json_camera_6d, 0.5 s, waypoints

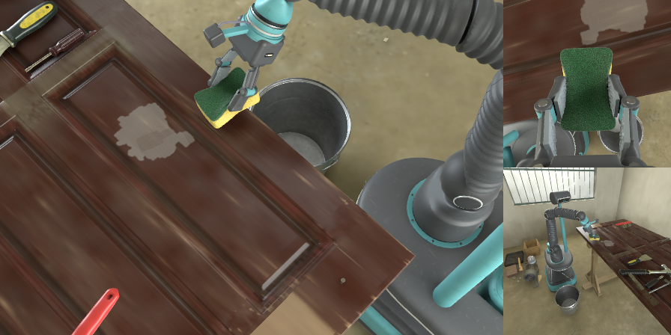R -41 -127 1165, -43 68 60, -56 -72 41, 47. Camera 1892, 4 -43 -90
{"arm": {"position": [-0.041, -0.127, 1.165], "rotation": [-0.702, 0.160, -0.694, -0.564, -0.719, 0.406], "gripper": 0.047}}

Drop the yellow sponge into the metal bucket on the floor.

{"arm": {"position": [0.018, -0.200, 1.248], "rotation": [-0.873, 0.099, -0.478, -0.361, -0.790, 0.495], "gripper": 0.046}}
